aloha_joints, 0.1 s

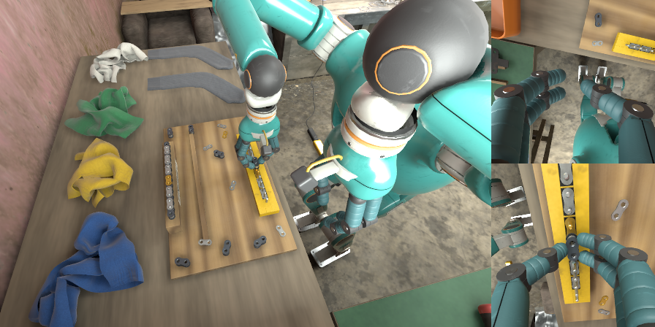R joints 149 51 -96 113 113 -75 98, 428 -17 60, 4 0 -100, 98 -18 3, 9, tips 0 -14 145, 12 12 146, -12 13 146. L joints 156 84 -84 109 -55 107 -27, 420 222 224, 0 0 -100, 0 -100 0, 16, tips 0 17 145, 12 -16 147, -12 -16 147. Torso joints 293. Base. Camera 601 334 550, -23 -57 -79, -93 38 1
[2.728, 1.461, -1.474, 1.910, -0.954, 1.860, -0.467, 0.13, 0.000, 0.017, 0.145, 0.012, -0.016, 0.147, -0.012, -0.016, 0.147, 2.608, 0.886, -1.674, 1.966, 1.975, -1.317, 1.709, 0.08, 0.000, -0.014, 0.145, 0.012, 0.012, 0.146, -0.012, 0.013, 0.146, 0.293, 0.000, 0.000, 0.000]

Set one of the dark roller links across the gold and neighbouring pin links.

[2.729, 1.461, -1.474, 1.910, -0.954, 1.860, -0.467, 0.13, 0.000, 0.018, 0.145, 0.012, -0.016, 0.146, -0.012, -0.016, 0.146, 2.601, 0.884, -1.677, 1.969, 1.967, -1.311, 1.713, 0.00, 0.000, -0.006, 0.142, 0.012, 0.007, 0.144, -0.012, 0.008, 0.144, 0.293, 0.000, 0.000, 0.000]
